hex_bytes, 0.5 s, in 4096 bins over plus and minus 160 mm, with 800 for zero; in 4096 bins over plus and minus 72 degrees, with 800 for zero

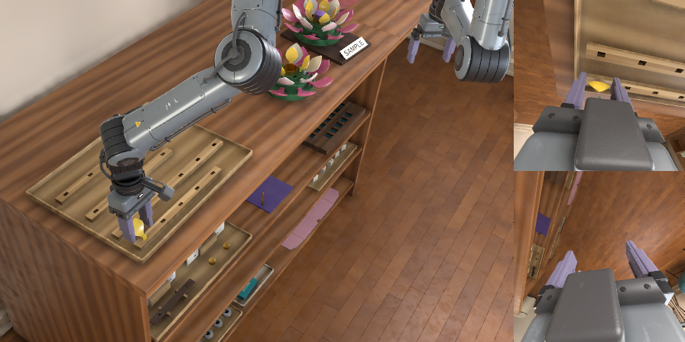R 536 895 1447, 0 100 0, 99 0 14, 94. L -202 1026 888, 7 100 -5, 53 1 85, 47. Base. Camera 1071, 4 69 73, 100 -6 0

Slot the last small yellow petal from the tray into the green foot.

8008008008008008000008037FE804800800800B52800800800
